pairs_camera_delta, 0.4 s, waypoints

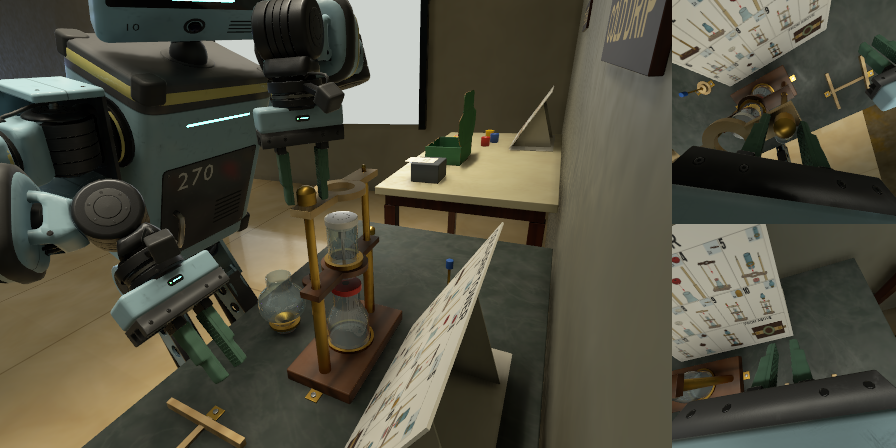R -125 157 417, 61 79 -1, -51 38 -77, 18. L -43 -45 531, 7 92 39, -94 19 -28, 39. Base. Camera 519, -7 -92 -39

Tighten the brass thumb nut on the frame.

R: position x=+0 y=+0 z=+0 | L: position x=+0 y=+0 z=+0 rotation rx=+0.8 ry=+6.3 rz=+2.8 grip=-17
